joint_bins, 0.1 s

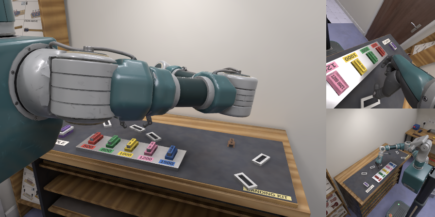R joints 76 42 -84 94 112 -69 -64, 488 -47 78, 0 0 -100, -33 94 0, 36, tips 17 13 113, 15 85 119, 6 44 75, -10 40 66, -22 38 60. Torso joints 711. Base. Camera -244 -396 456, 89 29 -36, 32 -95 1

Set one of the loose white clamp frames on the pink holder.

130 121 128 110 133 109 99 78 128 129 128 128 128 128 128 128 128 128 128 128 128 128 128 128 128 128 128
